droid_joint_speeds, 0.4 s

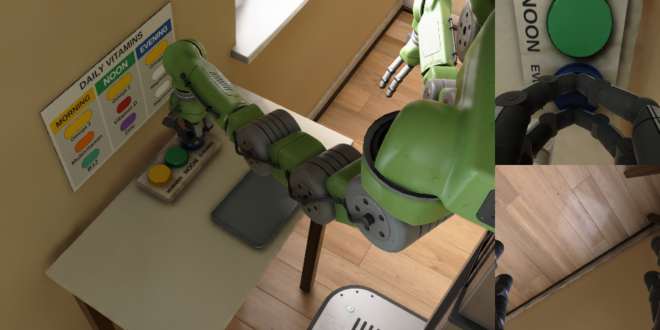R joints 62 -15 55 58 138 122 21, 267 -550 -8, 0 0 -100, 57 82 0, 126, tips 18 -74 147, 18 74 147, -18 74 147, -18 -74 147. L joints -22 48 10 33 144 110 -13, 630 -26 50, 2 1 -100, 100 0 2, 0, tips 18 4 145, 18 -6 145, -18 -7 144, -18 2 144. Torso joints 757. Base. Camera 17 667 1144, 33 -50 -80, -84 -54 0

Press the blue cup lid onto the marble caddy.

[-0.01, 0.02, -0.01, -0.01, 0.00, 0.00, 0.01, 0.00, 0.000, 0.000, 0.000, 0.000, 0.000, 0.000, 0.000, 0.000, 0.000, 0.000, 0.000, 0.000, 0.00, 0.16, -0.18, -0.13, 0.09, -0.18, 0.07, 1.00, 0.000, -0.003, -0.001, 0.000, 0.005, 0.001, 0.000, 0.000, 0.000, 0.000, -0.004, 0.001, -0.001, -0.001, 0.000, 0.002]
